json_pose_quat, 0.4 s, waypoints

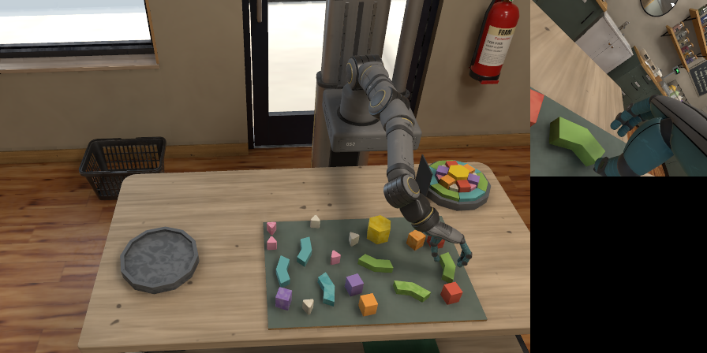R 699 101 67, 21 13 -97, 39 90 21, 38, tips 13 14 105, 20 64 106, 5 65 105. Base. Camera 1422 -350 974, -75 2 -66, 3 100 -1
{"arm": {"position": [0.699, 0.101, 0.067], "rotation": [0.089, 0.212, 0.969, 0.087], "gripper": 0.038, "thumb": [0.013, 0.014, 0.105], "index": [0.020, 0.064, 0.106], "middle": [0.005, 0.065, 0.105]}, "base": [0.000, 0.000, 0.000]}

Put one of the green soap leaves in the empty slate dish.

{"arm": {"position": [0.698, 0.111, 0.039], "gripper": 0.039, "thumb": [0.013, 0.013, 0.105]}, "base": [0.000, 0.000, -0.001]}
